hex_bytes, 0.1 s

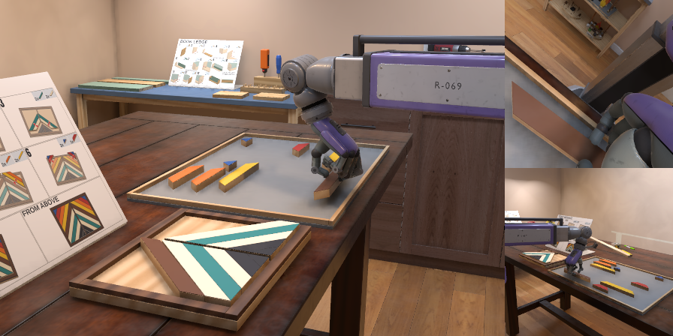R 167 362 1205, -19 98 7, 91 20 -35, 3, tips 18 29 105, 18 63 104, 7 33 80, -8 30 73, -16 30 63. Base. Camera 392, 0 27 96, 100 -1 0

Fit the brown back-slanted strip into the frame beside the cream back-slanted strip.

7B07D27AE80E7E2775FFF80C8057FD8008008008017F97F08017FB7F1800800800800800800
